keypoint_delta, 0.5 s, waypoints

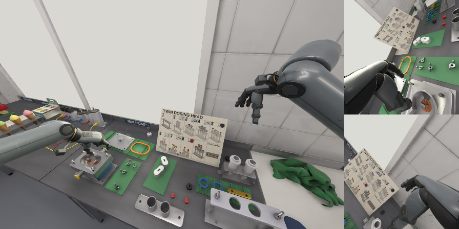R 293 237 381, 0 100 0, 4 0 100, 96, tips 17 -13 122, 29 106 123, 6 107 125, -18 107 121. L -392 494 411, -13 99 12, -82 -4 -57, 38, tips 17 -11 124, 27 -86 125, 6 -44 75, -13 -40 66. Base. Camera 661, 0 55 84, 100 0 0

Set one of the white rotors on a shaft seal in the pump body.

R500500500 L608512497521503522526501466t500497500i499509500m500500500r500500500 B500500500
